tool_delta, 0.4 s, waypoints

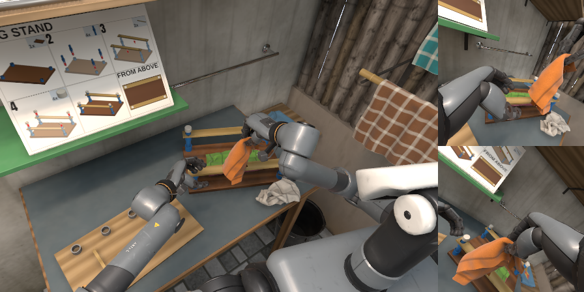R 123 592 619, -18 93 32, -46 -37 81, 0, tips 16 37 124, 24 50 125, 6 53 126, -13 48 121. L -5 707 568, 76 56 33, 25 21 -94, 44, tips 17 -17 123, 26 -77 124, 6 -77 124, -15 -77 121. Base. Camera 1730, 5 71 70, 100 -7 0

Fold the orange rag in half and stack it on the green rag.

R495537455491498505500t504533484i498480490m500487493r500500500 L500500500500500500501t500500500i500500500m500500500r500500500 B500500500
